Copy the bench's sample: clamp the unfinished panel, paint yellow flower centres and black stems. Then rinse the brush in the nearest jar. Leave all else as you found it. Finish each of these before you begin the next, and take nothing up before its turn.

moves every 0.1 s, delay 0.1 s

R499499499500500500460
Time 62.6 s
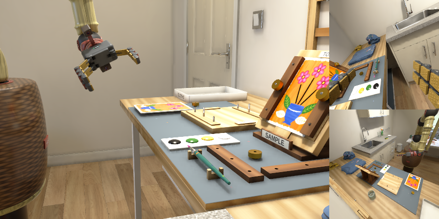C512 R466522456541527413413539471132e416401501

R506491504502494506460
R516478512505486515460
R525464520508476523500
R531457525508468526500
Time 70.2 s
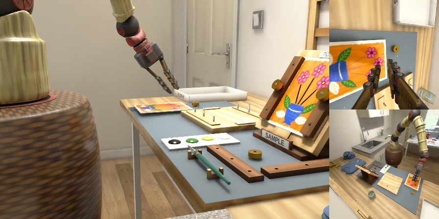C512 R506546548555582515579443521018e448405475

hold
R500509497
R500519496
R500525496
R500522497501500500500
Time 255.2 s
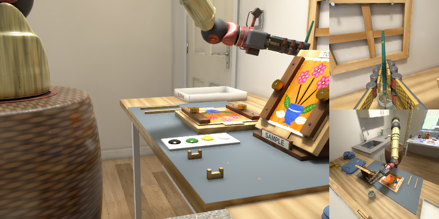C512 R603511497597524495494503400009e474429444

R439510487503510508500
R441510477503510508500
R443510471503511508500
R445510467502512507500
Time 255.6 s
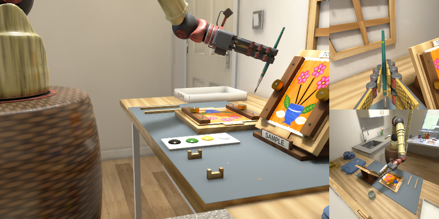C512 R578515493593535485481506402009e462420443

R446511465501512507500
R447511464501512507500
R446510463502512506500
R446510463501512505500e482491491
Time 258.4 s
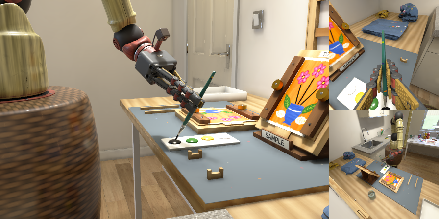C512 R517537427560553440429500430009e444410426

R503485508509495512500
R509484520514490518500
R515491531516486523500
R523494545515481524500
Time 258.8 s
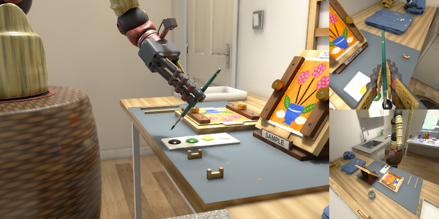C512 R519533431555567450434498425009e441402418

R527496554512477523500
R529495558507474518500e524491514
R529495558503473513500
R528494557499473505500
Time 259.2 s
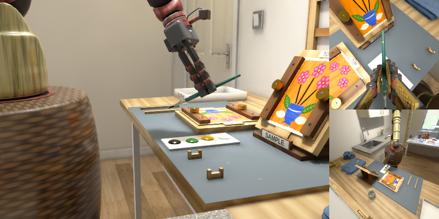C512 R527532449541587474456494410009e448394420

R528495556496474497500
R528495555492474488500
R528494554490475480500
R525494549489478474500
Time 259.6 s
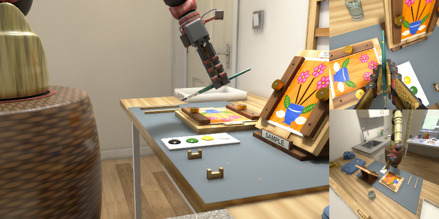C512 R541531475547587487496487401009e455397430

R522494542490482470500
R519495534491485468500
R515496528493488468500
R510501520495492470500
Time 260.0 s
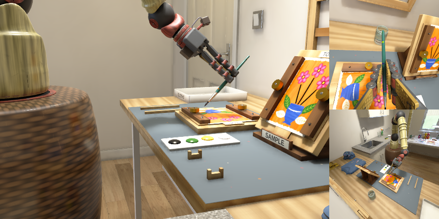C512 R550529492575566491513471405009e454410440

R505506512497495475500
R501505505499497484500
R499501501500498493500
hold
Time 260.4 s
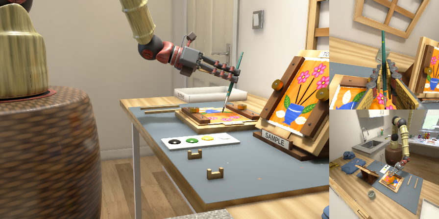C512 R554531500595532496510459409009e454426447

hold
hold
hold
R501500498
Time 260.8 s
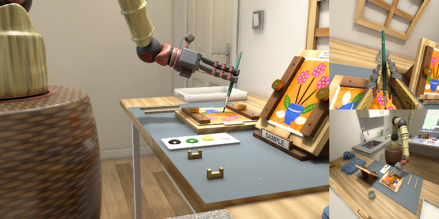C512 R554531500595531497510460409009e454426447

R502502498
R502505498
R500506498
R499505498
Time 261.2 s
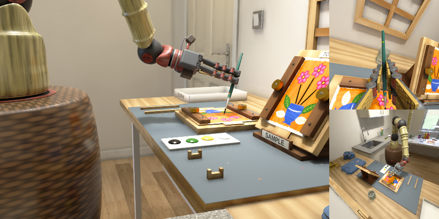C512 R555532500595531497510460409009e455427448

R499503498
hold
R500500498
hold
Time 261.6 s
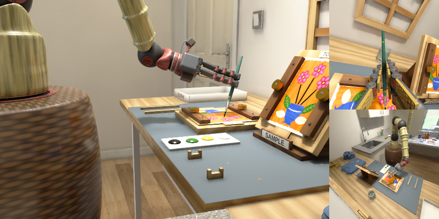C512 R555534499595531497510459409009e455428448

hold
R499500503
R498500508
R497500511
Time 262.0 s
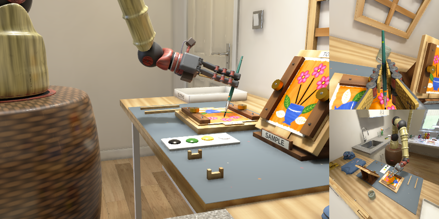C512 R555535500595531496510459409009e455428449

R497499511502500500500
R497499511
R497499510
R496499510
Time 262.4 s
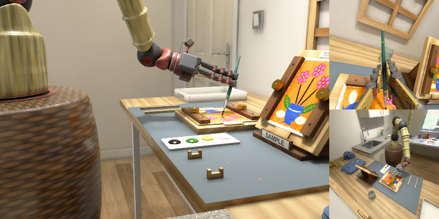C512 R554535505595531496510459409009e455430451

R497499511
R497499511
R497499511
R497499510
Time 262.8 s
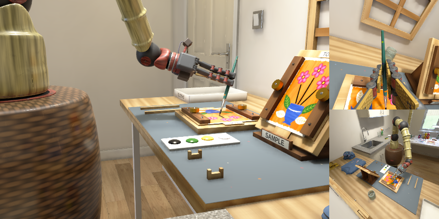C512 R553535509595531496510459410009e455431454

R497499510
R497499511
R497499512
R497499511
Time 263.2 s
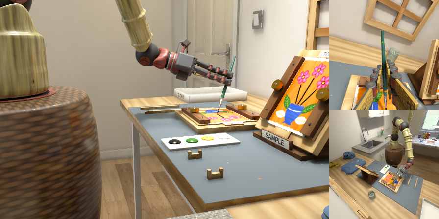C512 R552535514595531497510459410009e454432457

R497500509
R498499506
hold
hold
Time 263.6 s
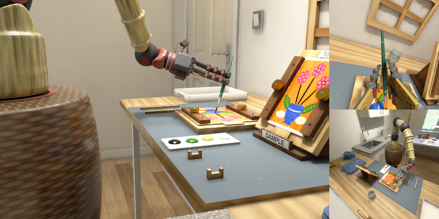C512 R551535517595531496510458410009e454433459

hold
R500495500
R499491499
R496489491
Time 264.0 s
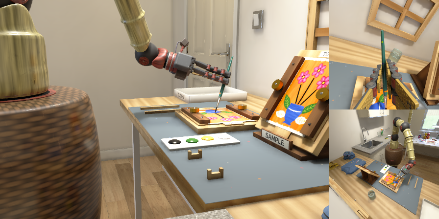C512 R551535518595531497510459409009e454433459

R493491480
R492494474
R492497474
R493501478
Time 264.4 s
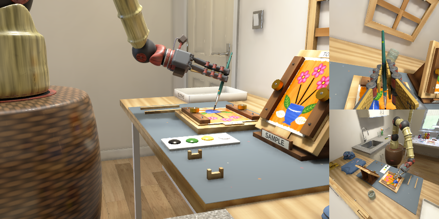C512 R549532512595531497511460409009e452428454

R495503483
R497502490
hold
hold
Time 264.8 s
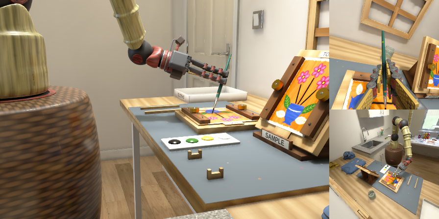C512 R547533506595531497510460409009e451427451

hold
R500500497
R500502496
R500504497
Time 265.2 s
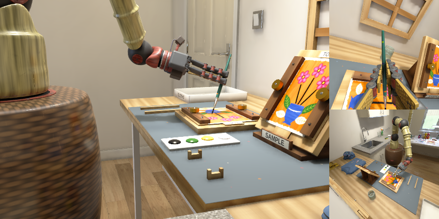C512 R546533505595531497510460409009e451427451

R500503498
hold
hold
R500500502
